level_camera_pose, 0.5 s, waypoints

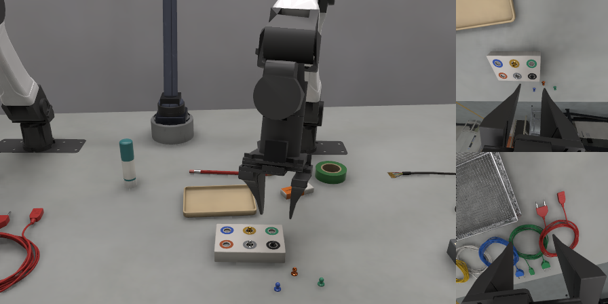R -434 358 627, 4 100 7, 100 -3 -4, 75. L 74 398 595, -9 94 -33, 97 1 -25, 41. Camera 474, 0 45 89, 100 0 0
R392589407504600507600497496075 L519600399491594467597501475041

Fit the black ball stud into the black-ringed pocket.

L520591405491594466597501474045
